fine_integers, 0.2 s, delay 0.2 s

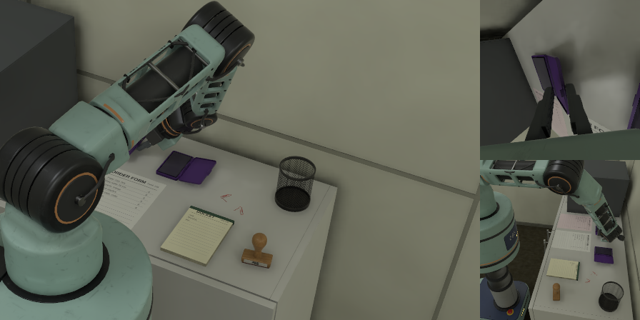R 621 182 24, 0 71 -71, 0 -71 -71, 18. Camera -724 -554 1191, 75 26 -62, 39 -92 9
62088,18221,2370,-23590,15,2,1829

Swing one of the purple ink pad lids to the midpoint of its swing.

62154,19132,3856,-23333,35,46,1826
